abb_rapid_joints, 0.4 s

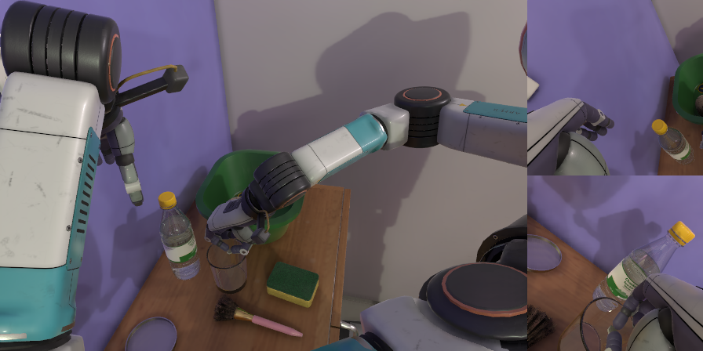R joints 87 -4 -93 91 -130 68 -118, 456 257 93, 0 0 -100, 77 64 0, 0, tips 17 38 104, 19 56 103, 7 33 73, -8 29 67, -16 31 59. L joints 70 78 -25 113 82 -98 28, 449 394 354, 0 0 -100, -100 0 0, 93, tips 15 10 122, 21 -103 119, 4 -105 123, -13 -106 119, -28 -102 98. Torso joints 352. Camera 15 415 633, 70 -38 -61, -51 -86 -5
T_ROB_R: MoveAbsJ [87.1,-4.4,-92.7,90.5,-130.3,68.3,-117.8], vmax, fine, tool0;
T_ROB_R: g_MoveTo 0.0;
T_ROB_R: Set_thumb [17.2,37.6,104.1];
T_ROB_R: Set_index [19.2,55.9,103.2];
T_ROB_R: Set_middle [6.5,32.8,72.6];
T_ROB_R: Set_ring [-8.1,29.1,67.0];
T_ROB_R: Set_little [-16.5,31.1,58.8];
T_ROB_L: MoveAbsJ [70.4,77.9,-24.6,113.1,81.8,-98.1,27.9], vmax, fine, tool0;
T_ROB_L: g_MoveTo 93.1;
T_ROB_L: Set_thumb [15.0,9.8,122.0];
T_ROB_L: Set_index [21.2,-103.4,119.0];
T_ROB_L: Set_middle [4.0,-105.0,122.9];
T_ROB_L: Set_ring [-12.5,-105.6,119.4];
T_ROB_L: Set_little [-28.3,-101.5,98.4];
Set_torso [352.5];

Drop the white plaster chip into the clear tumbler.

T_ROB_R: MoveAbsJ [87.9,-4.2,-92.0,90.9,-129.4,68.8,-118.0], vmax, fine, tool0;
T_ROB_R: g_MoveTo 0.2;
T_ROB_R: Set_thumb [17.1,35.6,104.0];
T_ROB_R: Set_index [19.2,56.9,103.2];
T_ROB_R: Set_middle [6.5,32.9,72.6];
T_ROB_R: Set_ring [-8.1,30.0,67.0];
T_ROB_R: Set_little [-16.5,31.1,59.9];
T_ROB_L: MoveAbsJ [70.4,78.0,-24.6,113.1,81.9,-98.1,28.0], vmax, fine, tool0;
